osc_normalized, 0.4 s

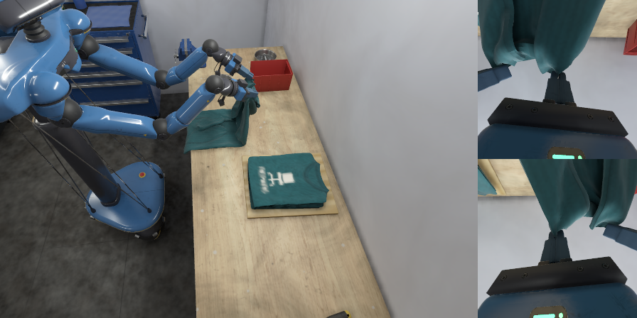R 825 -92 1177, 81 27 -52, -32 95 0, 3. L 829 35 1177, 79 -31 -53, 37 93 0, 3. Base. Camera 593 -1019 1991, 11 57 -81, 99 -15 3

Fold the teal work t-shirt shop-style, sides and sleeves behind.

[-0.275, 0.008, 0.112, 0.031, -0.088, -0.003, 1.00, -0.279, 0.007, 0.111, -0.047, -0.095, 0.003, 1.00, 0.000, 0.000, 0.000]
